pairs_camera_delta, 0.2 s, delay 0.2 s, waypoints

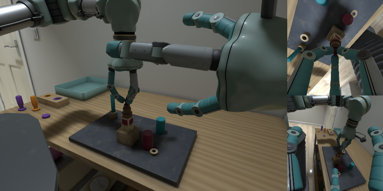R 32 -48 230, -67 -21 72, 73 1 68, 142, tips 0 -82 147, 71 41 147, -71 41 147. L -50 9 478, -1 93 36, 58 30 -76, 9, tips 0 13 145, 11 -6 146, -11 -7 146. Camera 350, 1 -93 -36

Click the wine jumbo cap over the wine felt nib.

R: position x=+0 y=+0 z=+0 rotation rx=+0.0 ry=+0.0 rz=-0.1 | L: position x=+27 y=+1 z=-16 rotation rx=+0.1 ry=-6.2 rz=-2.4 grip=+53 thumb thumb_x=+0 thumb_y=+26 thumb_z=+1 index index_x=+23 index_y=-14 index_z=+1 middle middle_x=-24 middle_y=-13 middle_z=+1
